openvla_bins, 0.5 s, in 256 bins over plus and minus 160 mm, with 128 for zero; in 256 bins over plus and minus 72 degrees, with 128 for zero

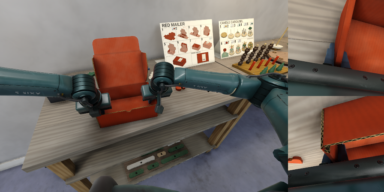R 36 20 560, -11 40 91, -97 16 -18, 10. L -185 69 523, -10 44 89, 97 -17 19, 9. Base. Camera 408, 0 -77 -64

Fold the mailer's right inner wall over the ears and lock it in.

128 144 141 128 128 128 21 128 128 128 128 128 128 21 128 128 128
